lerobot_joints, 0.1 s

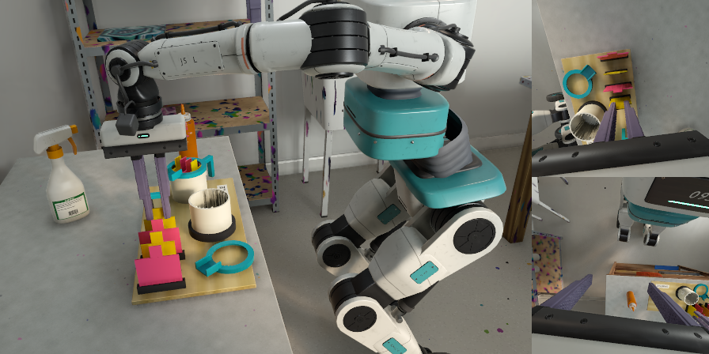R joints 148 32 -108 99 -41 98 -117, 348 -131 1048, 0 0 -100, 0 100 0, 128. L joints 112 40 -120 72 111 -81 -60, 560 318 808, 0 0 -100, 100 7 0, 18. Torso joints 198. Base. Camera 420 1037 1239, -6 -88 -47, -99 9 -4
{"right_j1.pos": 147.6, "right_j2.pos": 31.8, "right_j3.pos": -108.2, "right_j4.pos": 99.1, "right_j5.pos": -40.8, "right_j6.pos": 97.9, "right_j7.pos": -117.2, "right_grip.pos": 100, "left_j1.pos": 111.9, "left_j2.pos": 40.5, "left_j3.pos": -119.9, "left_j4.pos": 71.9, "left_j5.pos": 110.6, "left_j6.pos": -81.2, "left_j7.pos": -60.3, "left_grip.pos": 14, "t1.pos": 198.3, "forward.pos": 0.0, "left.pos": 0.0, "turn_left.pos": 0.0}

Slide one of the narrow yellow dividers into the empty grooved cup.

{"right_j1.pos": 147.6, "right_j2.pos": 31.8, "right_j3.pos": -108.2, "right_j4.pos": 99.1, "right_j5.pos": -40.8, "right_j6.pos": 97.9, "right_j7.pos": -117.2, "right_grip.pos": 100, "left_j1.pos": 112.2, "left_j2.pos": 40.5, "left_j3.pos": -119.7, "left_j4.pos": 71.8, "left_j5.pos": 110.7, "left_j6.pos": -81.6, "left_j7.pos": -60.3, "left_grip.pos": 11, "t1.pos": 198.3, "forward.pos": -0.2, "left.pos": 0.0, "turn_left.pos": 0.0}
